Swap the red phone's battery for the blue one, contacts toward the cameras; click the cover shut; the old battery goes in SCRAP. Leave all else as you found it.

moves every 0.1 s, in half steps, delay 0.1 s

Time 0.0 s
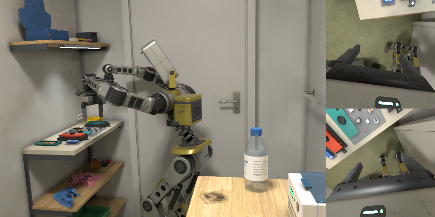C510 R411571758500600500552500585110e475529787 L401581671500600500552500586110e443543615

hold
B500500503
B500500509
B500500518
B500500528
R500500498 L500500498 B500500537
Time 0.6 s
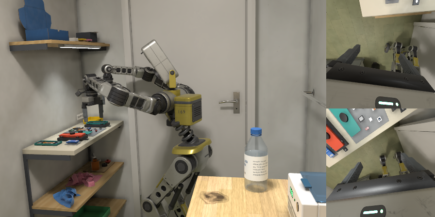C510 R409571752500600500547500588110e472529785 L404581665500600500547500588110e449543611

L502500498 B500500545
R500500498 B500500553
B500500560
B500500566
L500500498 B500500571
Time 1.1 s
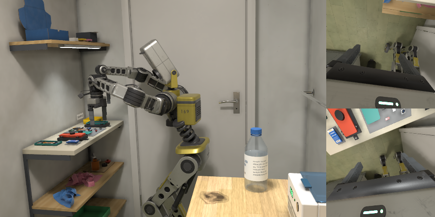C510 R404571728500600500528500596110e459529773 L417581642500600500528500596110e472544598

B500500575
R500500498 B500500577
B500500579
B500500581
B500500581
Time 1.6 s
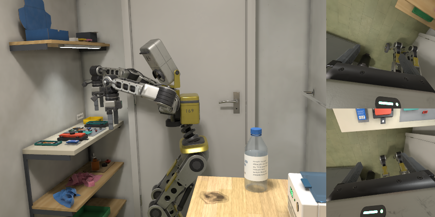C510 R406571693500600500499500600110e445529752 L444581615500600500499500600110e509544589

B500500579
B500500576
B500500573
B500500569
B500500563
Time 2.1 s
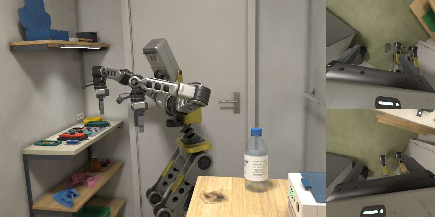C510 R417571662500600500470500595110e437529730 L476581597500600500470500595110e545544592

B500500556
B500500549
R498500502 B500500542
L498500502 B500500534
B500500524
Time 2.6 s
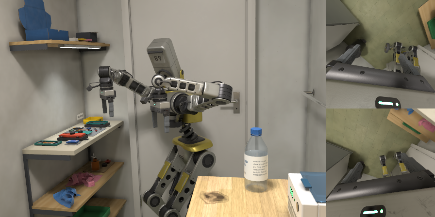C510 R428571644500600500454500589110e436529715 L498581592500600500454500589110e567544598

B500500515
R498500502 L498500500
B506500504
B515500508
B526500515
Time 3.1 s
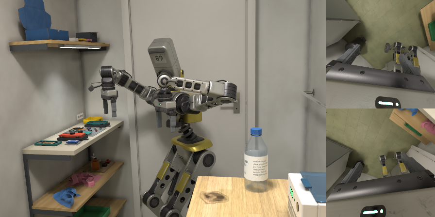C510 R429571640500600500450500587110e434529711 L500581590500600500450500587110e569543599

B537501521
R500500498 B546501526
L500502498 B553501530
B559502533
B563502536
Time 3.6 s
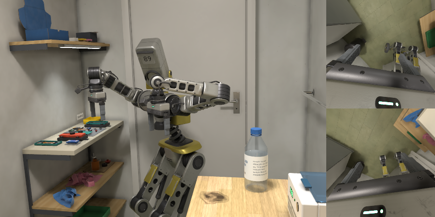C510 R415571618500600500442500581110e413529688 L491581575500600500442500581110e559544591

B565502537
B566502537
B565503537
B562503536
B557502533
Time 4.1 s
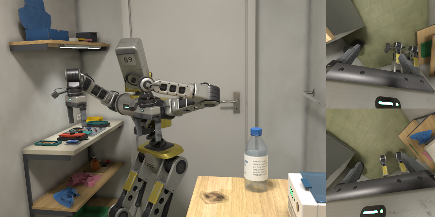C510 R400571584500600500431500572110e388529654 L481581552500600500431500572110e547544578

B550501529
B543501524
B534501519
B523500513
R500500502 B512500507
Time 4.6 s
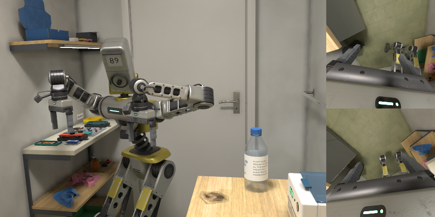C510 R393571563500600500425500566110e376529632 L477581538500600500425500566110e540544570

L500498502 B504500501
B500500493
B499500483
B500500473
R498500500 L498500500 B501500464
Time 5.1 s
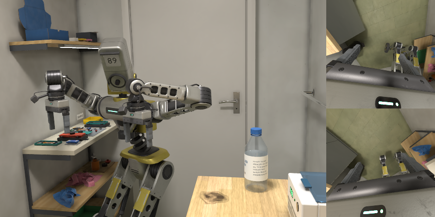C510 R389571565500600500428500569110e374529635 L471581537500600500428500569110e535543565

R498500500 B501500456
L498500500 B500500448
B500500441
R498498502 B500500435
B500500429
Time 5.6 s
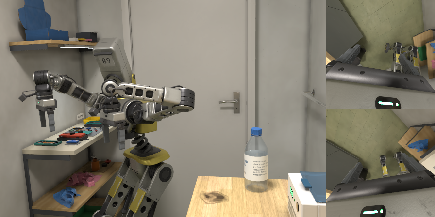C510 R370571580500600500444500583110e369529652 L445581536500600500444500583110e513543550

L498500500 B500500425
B500500422
B500500421
B500500420
B500500420
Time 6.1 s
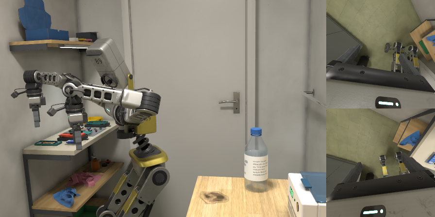C510 R349571609500600500470500596110e370529677 L408581544500600500470500596110e478542538

B500500421
B500500424
B500500428
B500500433
B500500439
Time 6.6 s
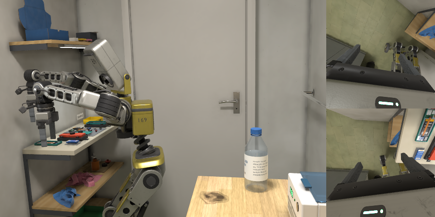C510 R338571640500600500498500600110e377529699 L376581561500600500498500600110e442542536

B500500446
B500500453
R500500498 L502500498 B500500461
B500500470
B500500479
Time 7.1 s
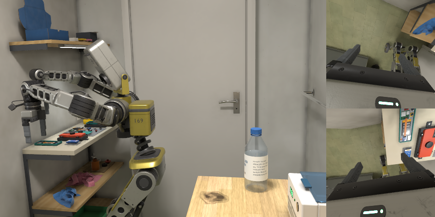C510 R336571659500600500515500599110e385529711 L360581575500600500515500599110e421543539

B500500488
R502500498 L502500500
hold
hold
hold
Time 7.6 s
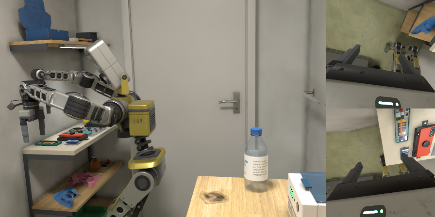C510 R336571661500600500517500598110e386529712 L359581577500600500517500599110e418543540

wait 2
L500502500
L500504498502498500500
L502506498504498499500
L502510498506498499500e505514495
L500512498508498501500e507514495
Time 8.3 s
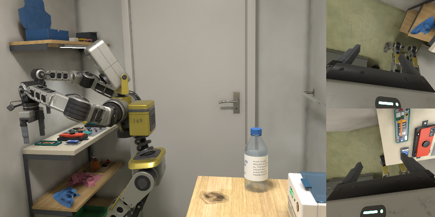C510 R336571661500600500517500598110e386529712 L359583577500600503516497599110e419546539

L500514500508496501500e505522493
L500518502510496500500e503526493
L499522504510498498500e501528494
L497522509512500498500e495532495
L494524513514500498500e491536495
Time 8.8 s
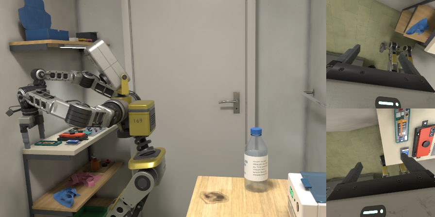C510 R336571661500600500517500598110e386529712 L359588578501599513514487598110e419553537

L493526517514500500500e489540496
L492526524512502500500e485542496
L489524532512506500500e478534500
L486524537512508498500
L485522541510510498500
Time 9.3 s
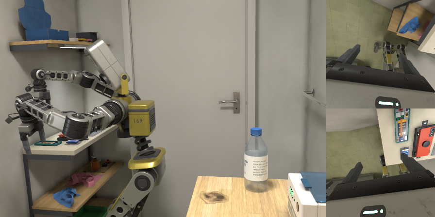C510 R336571661500600500517500598110e386529712 L356594585503597525517475595110e414563537

Re500500498 L486518547508512499500e461528511
L486514551506514499500e459520511
L483510556506516501500e454512514
L485508553502516502500e454506516
L486504549498516502500e454496518
